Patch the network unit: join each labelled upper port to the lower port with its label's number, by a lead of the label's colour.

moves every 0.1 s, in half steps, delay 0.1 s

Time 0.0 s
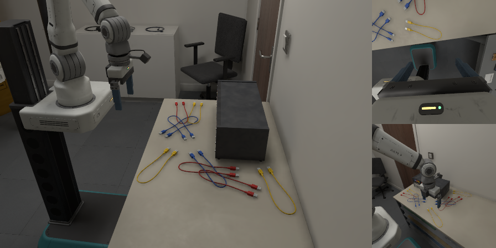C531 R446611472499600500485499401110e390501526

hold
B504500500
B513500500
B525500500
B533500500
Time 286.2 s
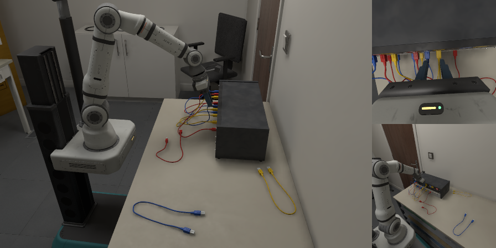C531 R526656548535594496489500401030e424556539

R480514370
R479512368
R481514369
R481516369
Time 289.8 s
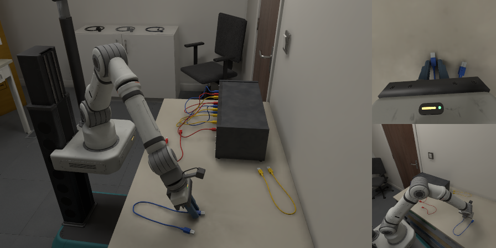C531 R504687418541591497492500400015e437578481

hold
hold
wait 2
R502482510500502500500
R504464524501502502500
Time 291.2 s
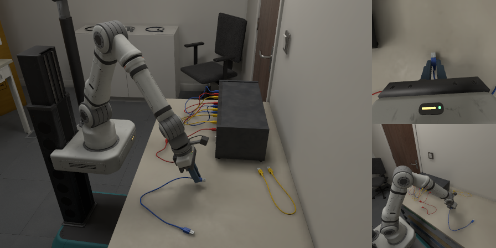C531 R507682456537593494487499401012e434564505

R511500628
R512496625
R512490625499498498500
R513486623500498494500
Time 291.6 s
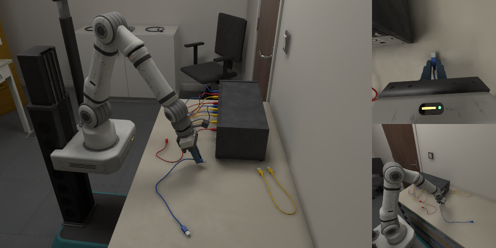C531 R510681484536593494485499401012e431560518

R518482605501498493500
R525480580501496493500
R536486544
R539494514
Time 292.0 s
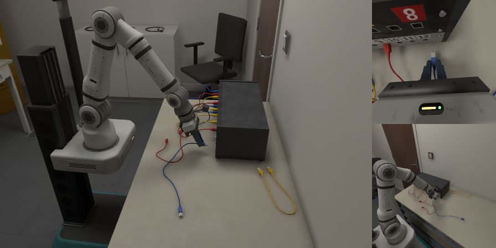C531 R514678506541591494487499401012e428557527

R526500500
hold
R499498498499500498500
hold
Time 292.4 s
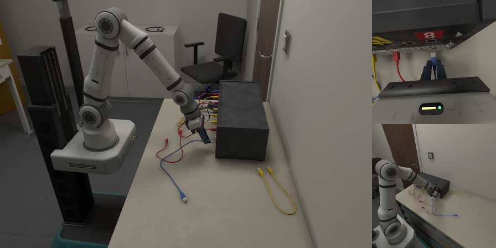C531 R519677508541591495488500401012e431558527

hold
hold
hold
hold
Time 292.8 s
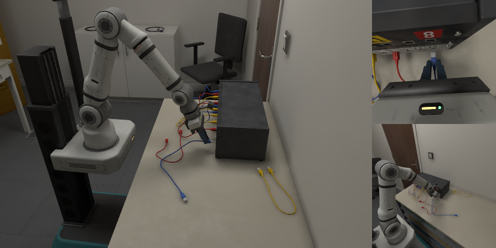C531 R519677508542591494488499401012e430558527

hold
hold
hold
hold
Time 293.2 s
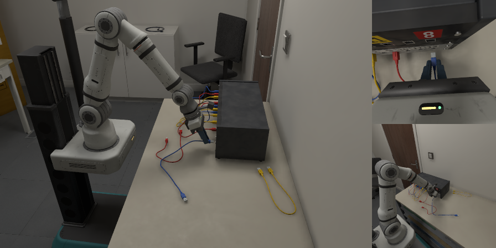C531 R519677508542591494488499401012e430558527

hold
hold
hold
hold
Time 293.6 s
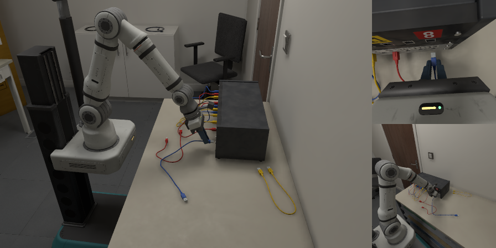C531 R519677508542591494488499401012e430558527

hold
hold
R504500500
R513500499
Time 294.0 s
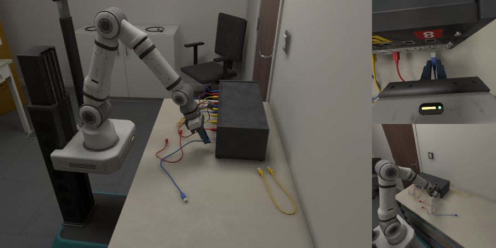C531 R519677508542591494488499401012e430558527

R521500498501500502500
R525500498
R525500498
R525500498
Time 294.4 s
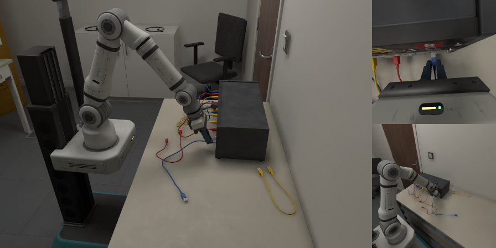C531 R522677507541591495488500401012e433559527

R517500499
R517502499
R515500500
hold
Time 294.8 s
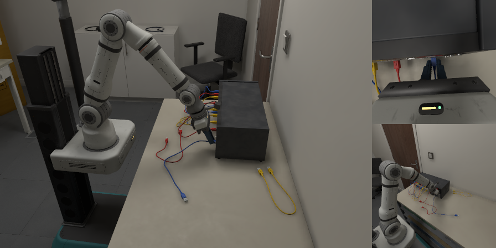C531 R525677507540591495488500401012e435560526

R514500498
hold
R517502499
hold
hold
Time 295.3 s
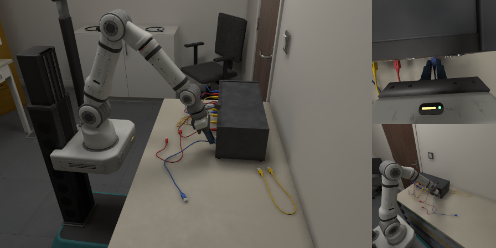C531 R525677507540592495488500401012e435560526

hold
R501502502499500498500
R500502500498500496512
hold
hold
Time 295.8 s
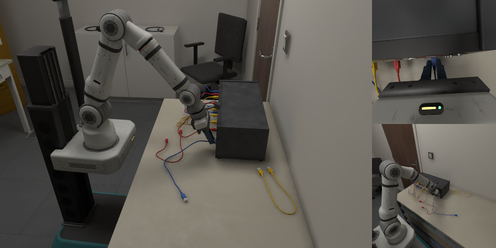C531 R525677507541591494488499401012e435560526

hold
R496494502
R486472504
R474452505501494502506
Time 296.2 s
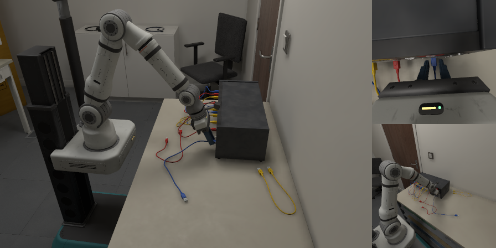C531 R525677507541591494488499401024e434560526

R460446513500478504500
R451456518500460506500
R445470523499444509500
R439482526499434509500
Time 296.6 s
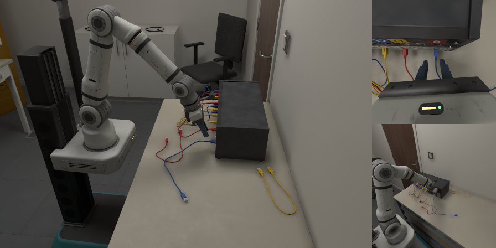C531 R517667509539592500503499400030e423556528

R437490526499430507500
R435494525500428504500
R434500524499428503500
R436504523498428501500
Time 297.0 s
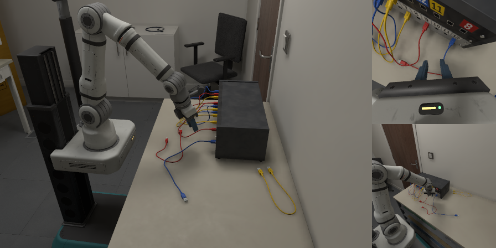C531 R503665515529594517551500414030e415554529

R436508523500428500500
R437512520502428499500
R438516518502430499500
R442518516502432499500
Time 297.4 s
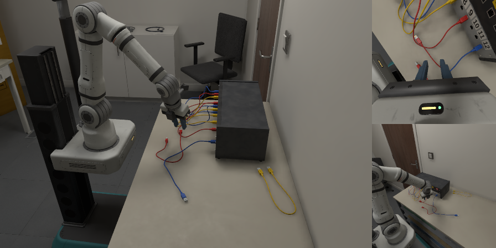C531 R489666520517594530588500452030e411554530

R447520514503440501500
R456524510503448501500
R468528507503462501500
R478532505503474501500
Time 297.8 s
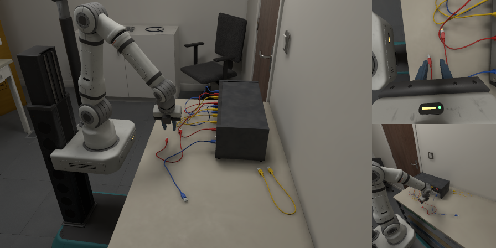C531 R478670523502593536600500495030e413554529

R490522502
R498508501500496500500
hold
hold
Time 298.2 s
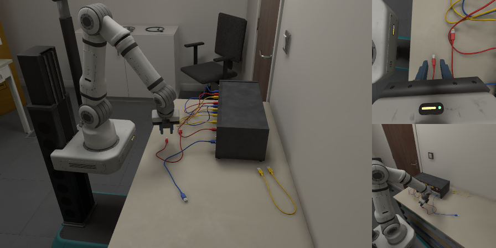C531 R475675523497593537600501507030e416554527

hold
R498520496500508500500
R497542493499514498500
R498550494500512500500
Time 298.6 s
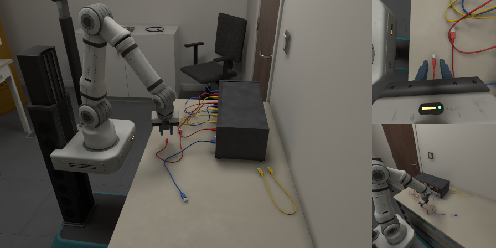C531 R475678523498593537600501503030e417555527

R498542496500506500500
R499534498
R500524500
R500512500
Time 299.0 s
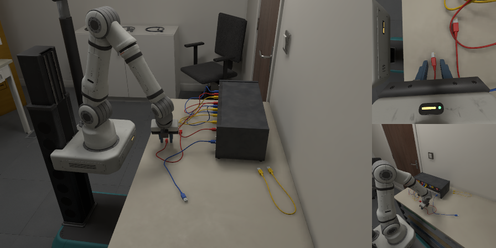C531 R475686522500593537600500499030e424557523

R500504500
hold
R500500500500502500470
hold
hold
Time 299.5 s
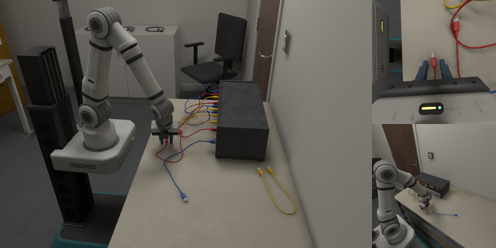C531 R475687522500593537600500499030e425557523

hold
hold
hold
hold
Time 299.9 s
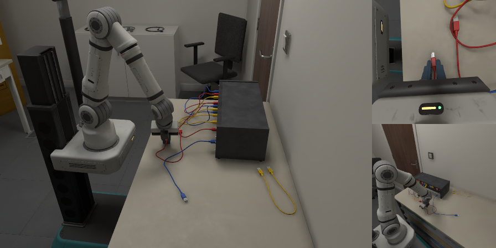C531 R475687522500593537600500498010e425557523

hold
R500478500500504506500
R500458500502510514500
R503452501507522527500
R506460504513532540500
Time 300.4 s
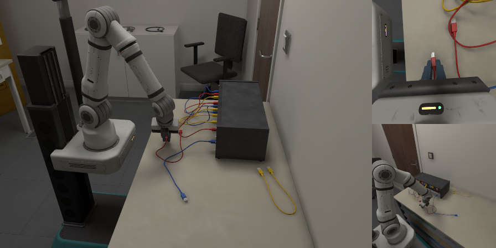C531 R475683522497593538600505495010e423556524

R510468504518540549500
R516472506521544550500
R520474507524548546500
R527474508527550543500
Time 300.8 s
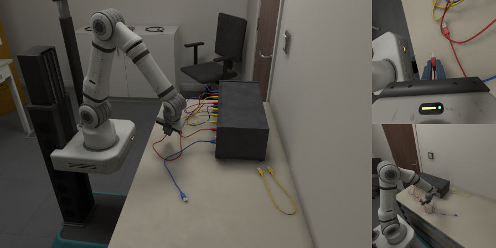C531 R477675523480584551587538471010e430559520

R533476510530552540500
R539478510533554536500
R543478510534554534500
R548478510537554530500
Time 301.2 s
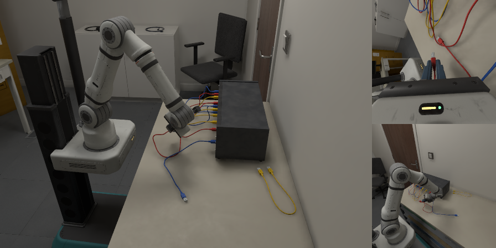C531 R484670525482564575556569454010e439564512

R553478508540554527500
R556478504541554524500
R558480504541554520500
R558482504541556515500
